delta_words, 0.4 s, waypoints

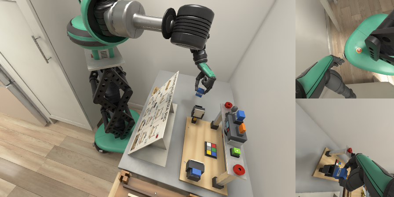R 290 462 516, -28 87 -41, 82 -1 -57, 16, tips 15 25 124, 15 66 126, 7 45 63, -10 43 56, -22 42 51. L -262 968 1019, -61 76 -20, -77 -64 -7, 96, tips 15 12 123, 21 -106 124, 4 -106 125, -13 -107 122, -28 -104 102. Base. Camera 1484, 2 72 70, 100 -3 0

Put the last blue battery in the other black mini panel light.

R right 12 down 12 near 23 ccw 16 close 15t502520494i503480494m500500500r500500500l500500500 L right 0t500500500i500500500m500500500
